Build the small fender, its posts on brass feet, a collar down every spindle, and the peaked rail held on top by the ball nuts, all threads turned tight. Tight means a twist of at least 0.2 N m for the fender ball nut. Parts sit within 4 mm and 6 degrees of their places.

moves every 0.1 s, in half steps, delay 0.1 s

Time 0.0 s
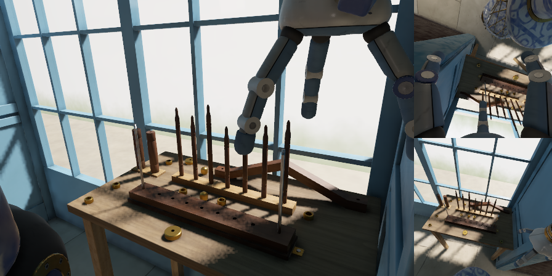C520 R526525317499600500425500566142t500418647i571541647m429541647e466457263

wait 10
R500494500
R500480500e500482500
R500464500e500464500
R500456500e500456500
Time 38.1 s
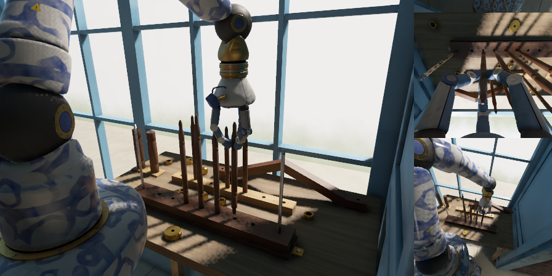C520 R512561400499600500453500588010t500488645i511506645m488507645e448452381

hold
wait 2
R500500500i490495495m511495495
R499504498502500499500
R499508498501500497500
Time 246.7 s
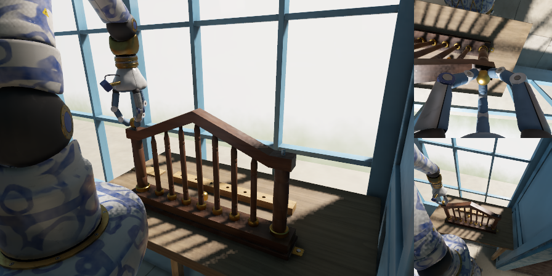C520 R445557441499600499458501591020t500483645i516509645m485509645e434450374

R500498500500614500500
R500498500500614500500
R501500502500614500500e479504504
R501500502500614500500
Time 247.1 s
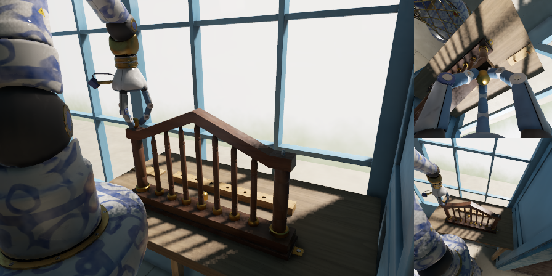C520 R445557441499600499541501591020t500483645i515509645m485509645e431451374

R500498500500614500500
R500498500500614500500
R500500500499614498500
R500500500499614498500e471508507
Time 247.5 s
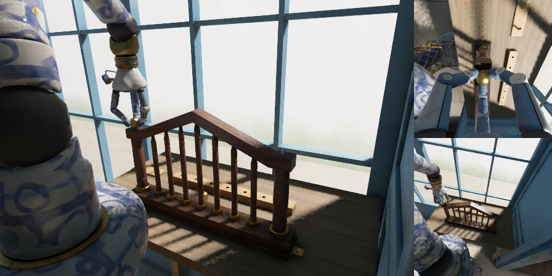C520 R445557441499600499596502529020t500483645i515509645m484509645e426452375

R500498500500614500500
R500498500500612500500
R500500500499614498500
R500498500499614498500
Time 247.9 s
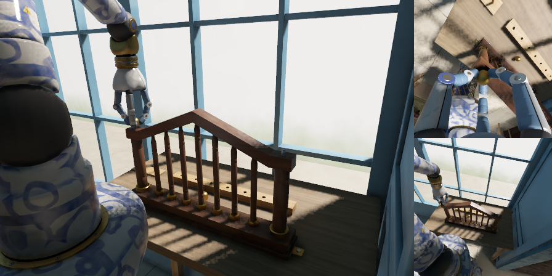C520 R445557441499600499585501447020t500483645i515509645m484509646e420453376

R500498500499614498500
R500498500500612500500e460516509
R500498500500612500500
R499498498499606498500
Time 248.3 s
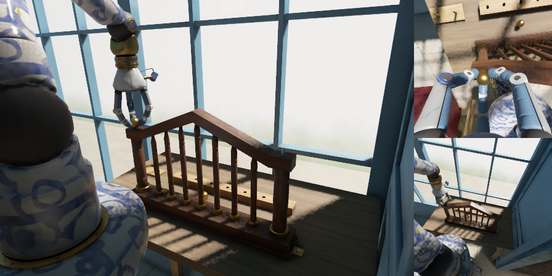C520 R445557441499600499516499401020t500483645i515509645m484509646e413456378

R499498498499568498500
hold
hold
hold
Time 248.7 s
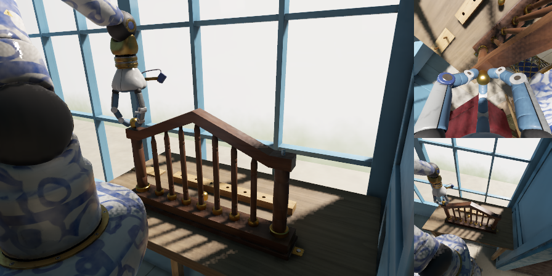C520 R445557441499600499476499403020t500483645i516509646m485509646e409458379

R499498498500496500500t500506498i490496496m509496496
R499498498500492500500t500499500i499500500m501500500
R500500500500478500500i501500500m499501500
R500500500500458500500t500499500i501501500m499501500
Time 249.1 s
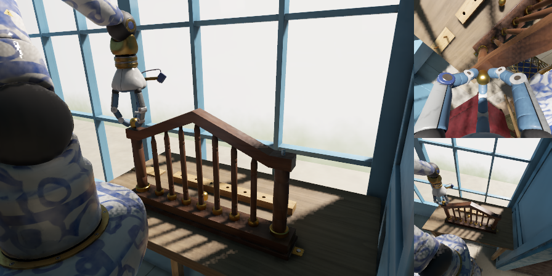C520 R445557441499600499480499402022t500481646i517510646m484509646e410458378

R500500500501428502500t500499499i501501499m499501499
R500500500501400502500t500498500i502501500m498502500
R502500499500388500500t500498500
R500498500500384500500i501500500
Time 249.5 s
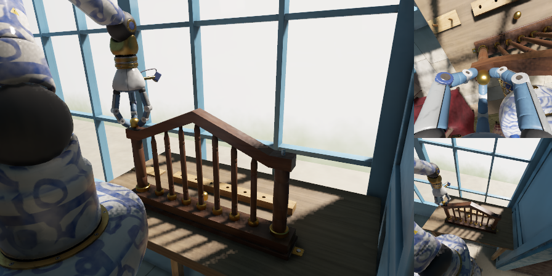C520 R445557441499600499539500408026t500479646i518511646m482510646e417454377

R500498500501384502500t500498500i502500500m498501500
R503500501501384502500t500498500i502501500
R502500499500384500500t500498501m498501501
R500498500500384500500e519494497
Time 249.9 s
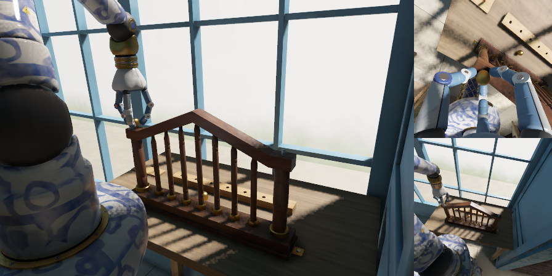C520 R445557441499600499596501471030t500477646i520512646m480512646e424452375

R500500500501384502500
R500500500501384502500t500499500
R500500500500386500500
R500500500500384500500
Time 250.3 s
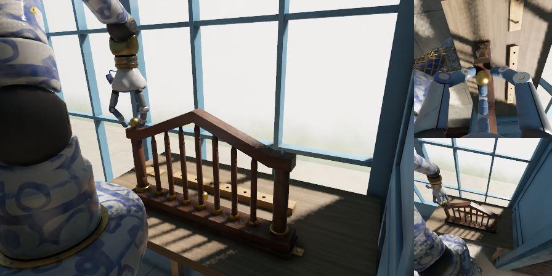C520 R445557441499600499584501554033t500476647i521512646m479512647e429451375

R500498500500384500500
R502498499500386500500
R502500499498384501500
R500500500498384501500
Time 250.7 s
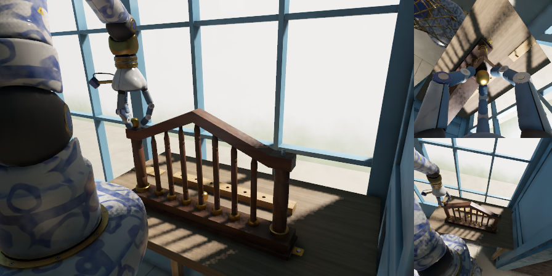C520 R445557441499600499513501599033t500475647i521512646m479512647e433450374

R500500500501384502500e509500499
R500500500501384502500
R500500500500384500500
R501500502500384500500
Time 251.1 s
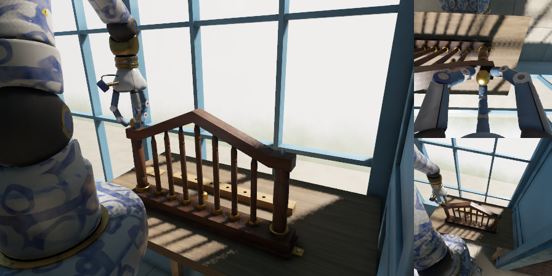C520 R445557441499600499432500574033t500475647i521512646m479512647e436450374

R500500500500384500500
R500498500500384500500
R500498500501386502500
R500500500501386502500
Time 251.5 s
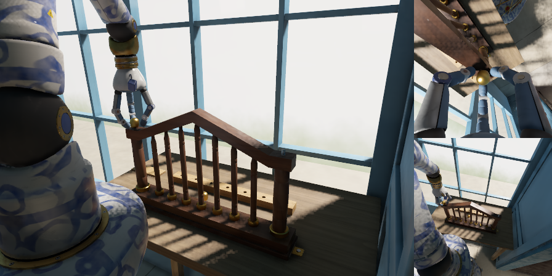C520 R445557441499600499400499496033t500475647i521512646m479512647e439450374

R500500500500384500500
R500500500500392500500
R500500500500432500500
hold
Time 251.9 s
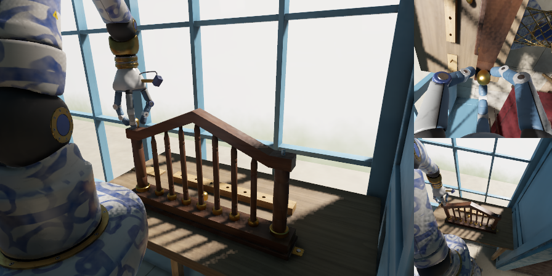C520 R445557441499600499433498426033t500475647i521512646m479512647e442450374

hold
R500500500500500500500
hold
Rt500503500i499499501m503498500
R502500499500502500500t500505500i497498501m505497500
R502500499500506500500t500505500i496498500
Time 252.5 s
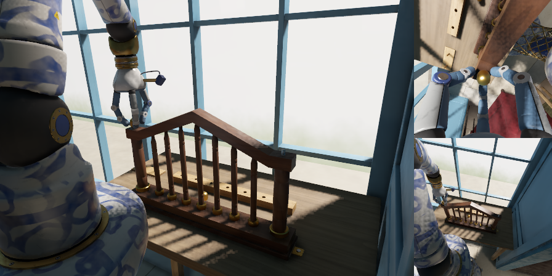C520 R445557441499600499437499423031t500477647i521512647m480512647e442450374

R500498500500518500500t500505500i495497500m505497500
R500498500500534500500t500501500i497498499m503498499
R500500500500566500500t500505497i492495496m508495495
R500500500500598500500t500509495i487493492m513492492e481500500
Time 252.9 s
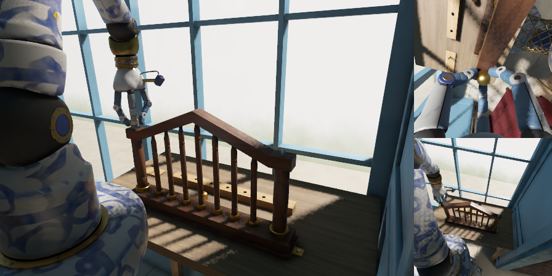C520 R445557441499600499423498437023t500481647i517510647m484510647e441450374

R500500500500612500500t500510495i486493493m513491492
R500498500500616500500t500510495i485493492m514490492
R500498500500616500500t500512494i483493491m515489491
R500498500499616498500i482492491m516488490
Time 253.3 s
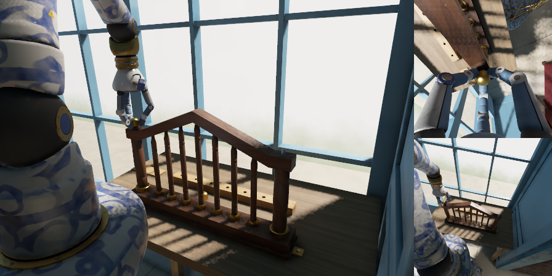C520 R445558441498600499401499515020t500482645i516508646m486510646e438450374

R500498500499616498500
R500498500500618500500i483493491m515488490
R500496500500618500500
R500496500500616500500e478502502
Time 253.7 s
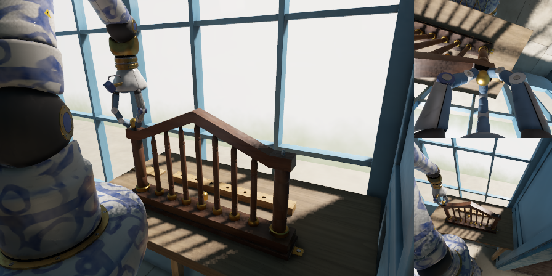C520 R445558441499600499448500586019t500482645i516508646m485509646e435450374

R500498500499616498500
R500498500499616498500
R500496500500616500500
R500496500500616500500
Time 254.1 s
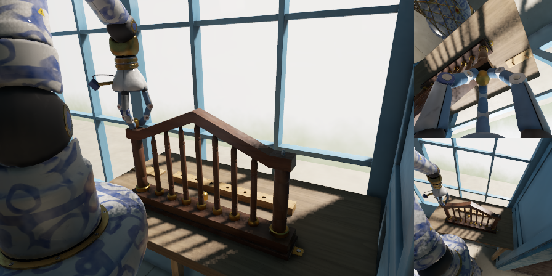C520 R445558441499600499532502595019t500482646i515508646m485509646e431451375

R500498500500616500500
R500496500499618498500
R500496500499616498500
R500498500500616500500e472506501
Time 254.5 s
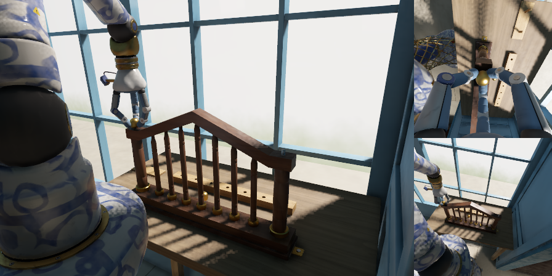C520 R445558441499600498593502536019t500482646i515508645m485509646e427452376

R500496500502616499500
R500496500499616498500
R500498500499616498500t500513494m516487490
R499496498499616498500
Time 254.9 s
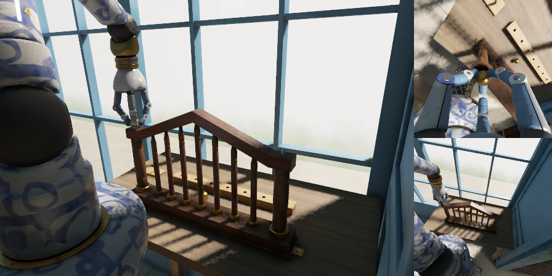C520 R445558441499600499588501452019t500482645i515508645m484509646e421453376

R497496499500616500500
R498498501500616500500e460514509
R499496498499618498500
R497496499499610498500
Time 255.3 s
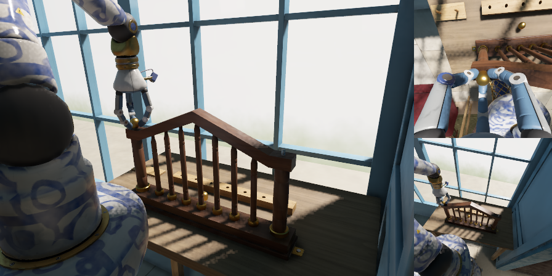C520 R445558441498600499520499402019t500482645i515509646m484509646e413456378

R498496501500568500500
R498496501500524500500
hold
hold
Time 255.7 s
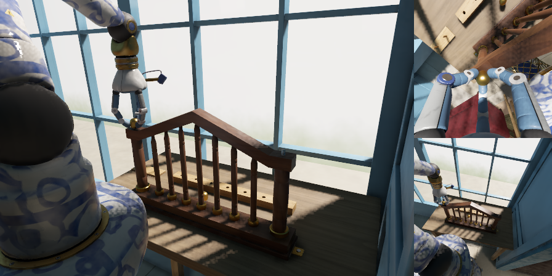C520 R445558441499600499478499403019t500482646i515509646m485509646e410458379

R500500500500500500500
hold
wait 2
R500500500500500500500
hold
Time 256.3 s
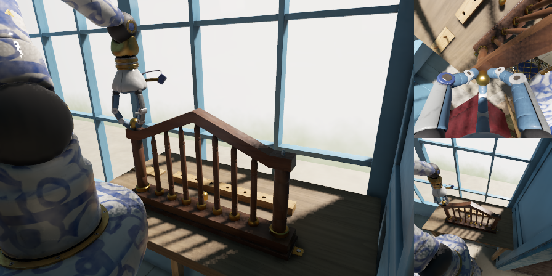C520 R445558441499600499477499403019t500482646i515509645m484509646e410458379

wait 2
Ri485492492m515488491
R500498500500496500500t500506497i493496496m507494496
R498496501500488500500t500499500i500500501m500500501
R498496501500476500500i501500500m499500500
R500498500500458500500t500499500i501500500m499501500
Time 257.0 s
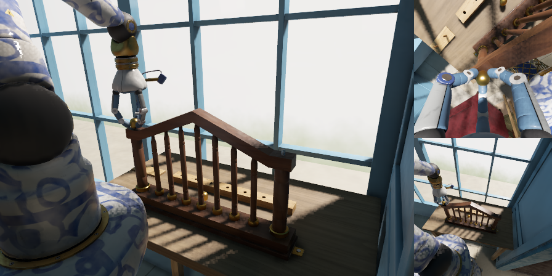C520 R445558441499600499483499401022t500481646i516510647m483509647e411457378

R500498500500428500500t500498500i501500499m498501499
R500498500500402500500t500497500i502501499m498502499
R500500500501388502500
R502500499501386502500t500499500
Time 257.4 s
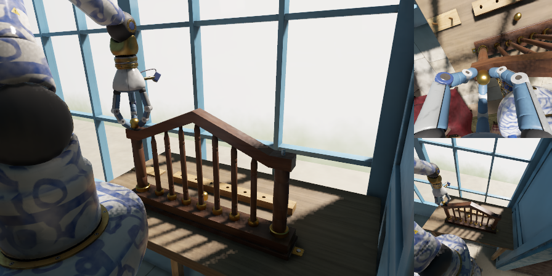C520 R445557441499600499541499409027t500478646i518511646m481510646e418454377

R502500499500386500500t500499500i502501500m498501500
R500498500500386500500i502501501m498501501
R500498500500386500500t500498501
R500500500501386502500e521494496
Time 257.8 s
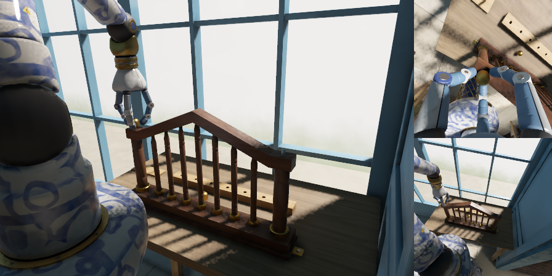C520 R445557441499600499596500472031t500477646i520512646m480512646e424452376

R500500500501386502500
R500500500500386500500
R502500499500386500500
R500500500498386501500
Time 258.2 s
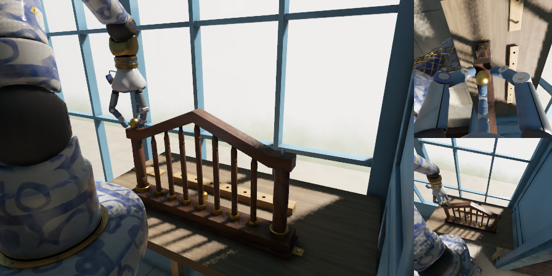C520 R445558441499600499584501554033t500476647i521512646m479512647e429451375

R500498500498386501500
R500498500501386502500
R500500500501386502500
R502500499500384500500
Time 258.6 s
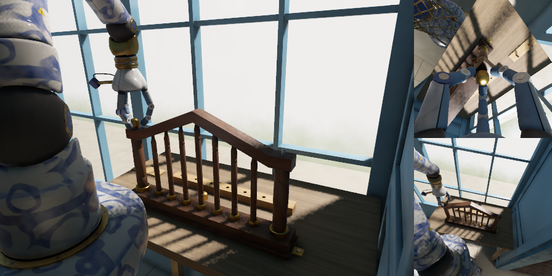C520 R445557441499600499514501599033t500476647i521512646m479512647e433450374

R500500500500384500500e509500499
R500500500500386500500
R500500500500386500500
R503500501500386500500
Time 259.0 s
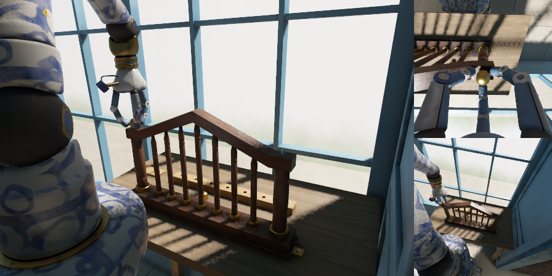C520 R445558441499600499434500575033t500476647i521512646m479512647e436450374

R500500500498386501500
R500498500500386500500
R500500500501386502500
R500500500501386502500
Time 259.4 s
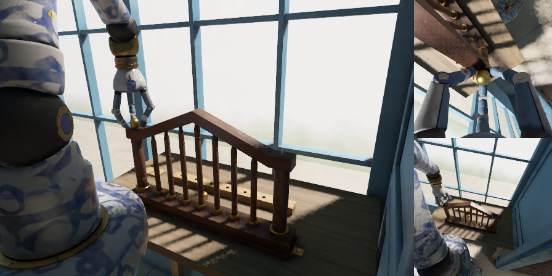C520 R445557441499600499400499499033t500476647i521512646m479512647e440450374

R500500500500386500500
R500500500500392500500
R500500500500432500500
R500500500500476500500
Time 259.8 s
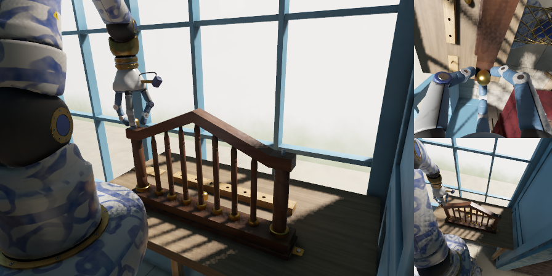C520 R445558441499600499431499428033t500476647i521512646m479512647e442450374

hold
hold
R502498499500504500500t500503500i498499500m503499500
R502498499500508500500t500506500i496498500m505498500
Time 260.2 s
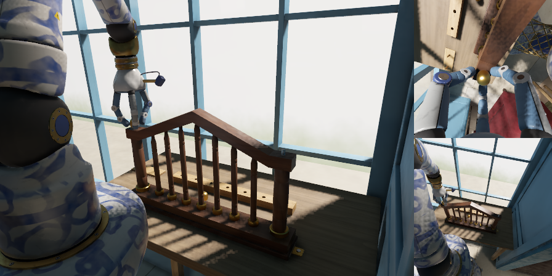C520 R445558441499600499434499425032t500476647i521512647m479512647e442450374

R500500500500516500500i496497500m505497500
R500500500500532500500t500505500i496497500m505497500e489500502
R500500500500566500500t500502499i498499499m502499499
R500500500500598500500t500506497i492496496m508495495
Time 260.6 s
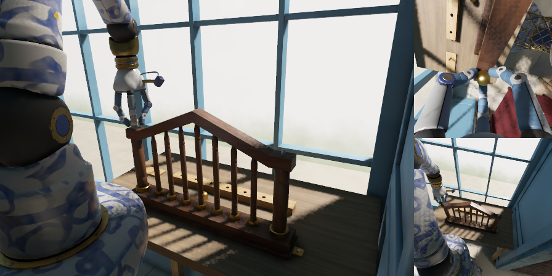C520 R445557441499600499420499440023t500482647i518509647m483510647e441450374

R500500500500612500500t500512494i485492492m515491491
R500498500499614498500t500514493i481491490m517489490
R500498500499616498500
R500498500500616500500
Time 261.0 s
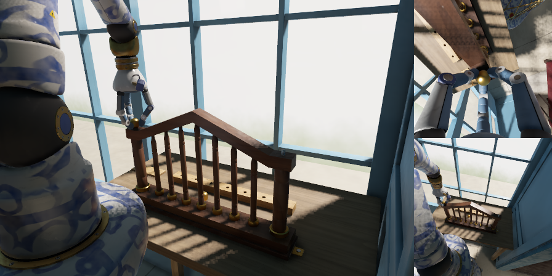C520 R445558441499600499402499518019t500483646i517508646m485509646e438450374

R500498500500616500500
R500498500500616500500e479500501
R498498501500614500500
R498498501499614498500
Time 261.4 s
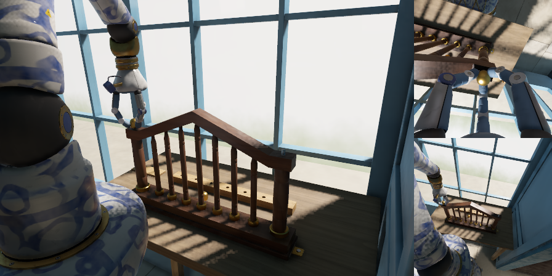C520 R445558441499600499450500587019t500483646i516508646m485509646e434450374

R500498500499616498500
R500498500500616500500
R500498500500616500500
R500498500499614498500
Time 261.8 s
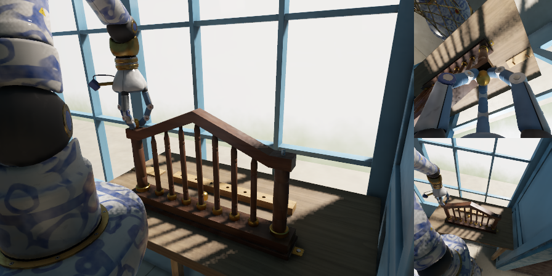C520 R445558441499600499534502594019t500483646i516508646m485509646e431451375

R498498501499616498500e475504502
R501496502502616499500
R501496502502616499500t500514493i482493490m516489490
R500498500500616500500
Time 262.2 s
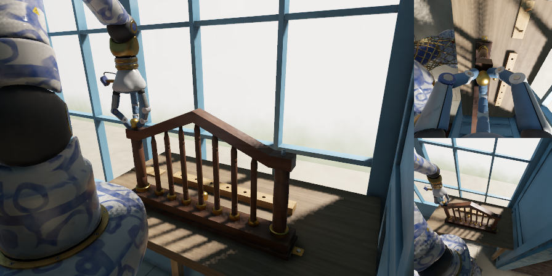C520 R445558441499600499593501536019t500483646i516508646m485509646e427452375

R500498500500614500500
R500498500499614498500e468508506
R500498500499616498500
R500496500499616498500
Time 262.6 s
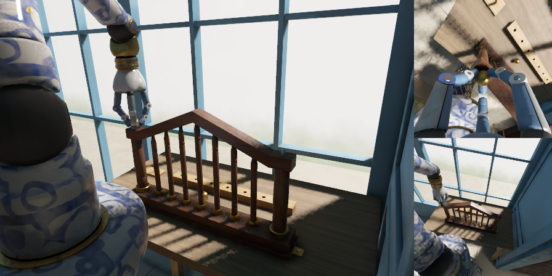C520 R445558441499600499588500452019t500483646i516508646m484508646e421453377

R500496500500616500500
R500498500500614500500
R499498498499614498500e459518507
R499496498499608498500
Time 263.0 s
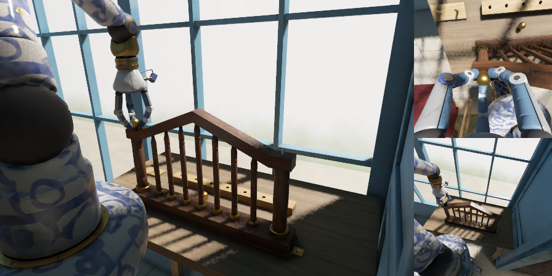C520 R445558441499600499520499402019t500483646i516509646m484509646e414456378

R499496498500568500500
R499496498500524500500
hold
hold
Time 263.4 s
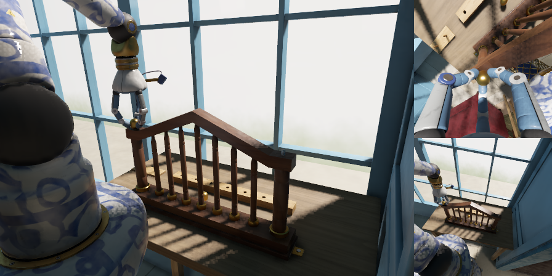C520 R445558441499600499479499402019t500483646i516509646m485509646e410458379

R499496498500496500500t500510495i486494493m513493493
R499496498500490500500t500504499i495498498m504497498
R499496498500476500500t500499500i501500500m499500500
R500498500500458500500t500499500i501501500m499501500
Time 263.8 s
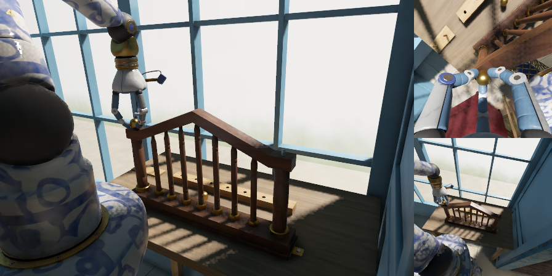C520 R445558441499600499484499401021t500482646i517509646m484509646e411457378

R500498500500428500500t500499500i501501500m499501500
R502498499500400500500t500498499i501500499m499502499
R502500499501388502500t500497499i503501499m497502499
R500500500501388502500m498502500
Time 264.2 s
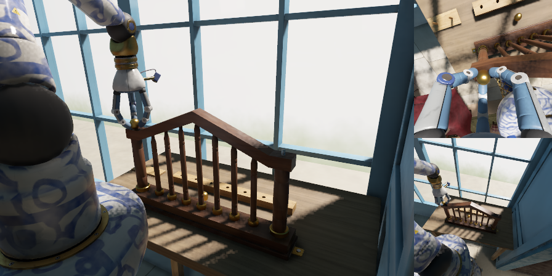C520 R445558441499600499542499409025t500480646i518510646m482510646e418454377

R500500500500388500500t500498500i502501500
R500498500500386500500t500498501i501501501m499501501
R500498500500386500500m499501501e522494498
R500500500501388502500
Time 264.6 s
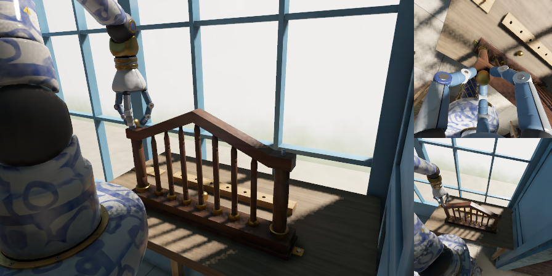C520 R445558441499600499596500472031t500477646i521512646m480512646e424452376

R500500500501388502500t500499500m499500500
R502500499500386500500
R500500500500386500500
R500500500498388501500
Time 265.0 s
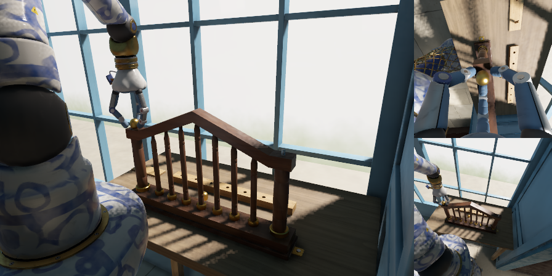C520 R445558441499600499584501554032t500476646i521512646m479512647e429451375

R500498500498388501500
R502498499501386502500
R500500500501386502500e511498498
R500500500500388500500
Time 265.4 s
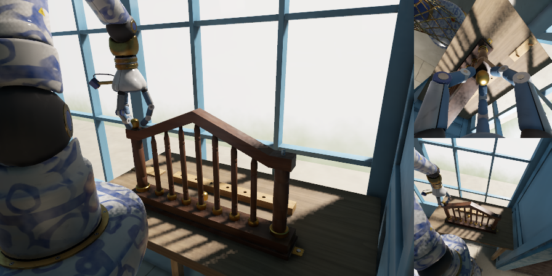C520 R445558441499600499515501599033t500476646i521512646m479512646e433450374

R498500501500388500500
R502500499500386500500
R502500499500386500500
R500500500500386500500
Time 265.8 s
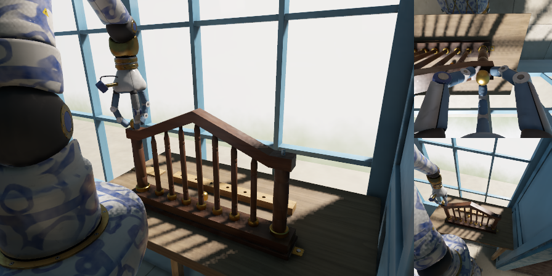C520 R445558441499600499436500577033t500476646i521512646m479512646e436450374

R500498500500388500500
R501498502500388500500
R500500500499386503500
R500500500498386501500
